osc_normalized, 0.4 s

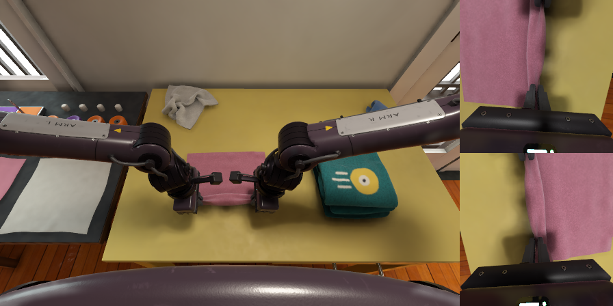R 368 -73 808, 9 17 -98, 100 0 9, 5. L 365 91 808, 9 -17 -98, -100 0 -9, 5. Base. Head 0 56. Camera 126 0 1417, 56 0 -83, 0 -100 0

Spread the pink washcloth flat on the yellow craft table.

[0.005, 0.001, -0.008, 0.000, 0.000, 0.000, 0.88, 0.006, 0.000, -0.008, 0.000, 0.000, 0.000, 1.00, 0.000, 0.000, 0.000, 0.000, 0.000]
